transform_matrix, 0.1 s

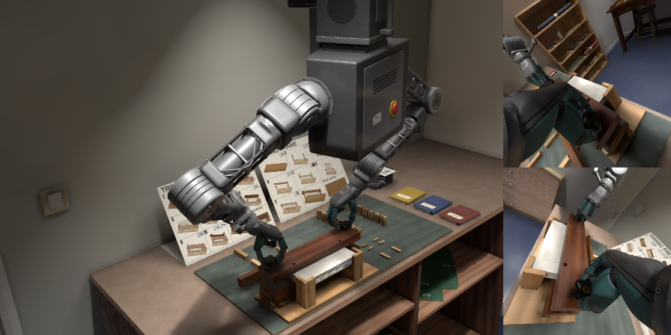R 95 -116 160, 0 0 -100, 63 77 0, 32, tips 14 23 124, 25 70 125, 6 70 125, -10 43 56. L 179 190 160, 0 0 -100, 65 76 0, 32, tips 16 -23 124, 24 -70 125, 4 -69 125, -10 -43 56. Base. Camera -661 1316 1059, 57 -72 -39, -80 -60 -6
right matrix: -0.775 0.632 -0.001 0.095 0.632 0.775 -0.004 -0.116 -0.002 -0.004 -1.000 0.160; gripper: 0.032; thumb: 0.014 0.023 0.124; index: 0.025 0.070 0.125; middle: 0.006 0.070 0.125; ring: -0.010 0.043 0.056
left matrix: -0.761 0.648 -0.004 0.179 0.648 0.761 0.000 0.190 0.003 -0.002 -1.000 0.160; gripper: 0.032; thumb: 0.016 -0.023 0.124; index: 0.024 -0.070 0.125; middle: 0.004 -0.069 0.125; ring: -0.010 -0.043 0.056
base: 0.000 0.000 0.000

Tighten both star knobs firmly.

right matrix: -0.606 0.796 -0.002 0.095 0.796 0.606 -0.004 -0.116 -0.002 -0.004 -1.000 0.160; gripper: 0.018; thumb: 0.020 0.055 0.113; index: 0.021 0.053 0.120; middle: 0.006 0.055 0.120; ring: -0.010 0.044 0.056
left matrix: -0.589 0.808 -0.004 0.179 0.808 0.589 0.001 0.190 0.003 -0.002 -1.000 0.159; gripper: 0.017; thumb: 0.015 -0.054 0.113; index: 0.021 -0.053 0.120; middle: 0.005 -0.054 0.119
